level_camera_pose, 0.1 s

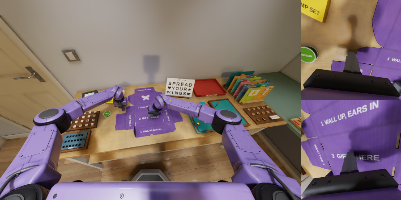R -5 685 408, -38 92 0, 91 38 14, 0. L -224 677 475, -1 100 5, 99 0 15, 0. Base. Head 0 50. Camera 1501, 0 77 64, 100 0 0
R499671352462592500591538514000 L444669369499600505599500515000 B500500500 E500500

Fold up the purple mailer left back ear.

R499673352462593499592537514000 L447672369499600505599500515000
